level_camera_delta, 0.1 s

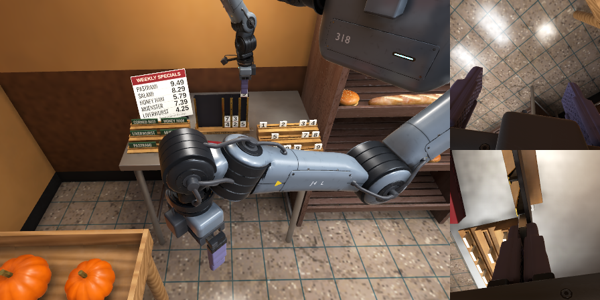R 75 630 1085, 0 100 0, -1 0 100, 7. L -56 466 261, 0 100 0, -65 0 76, 94. Base. Camera 857, -1 68 74, 100 2 0

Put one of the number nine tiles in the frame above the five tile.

R500509499500500500515 L500500500 B500500500
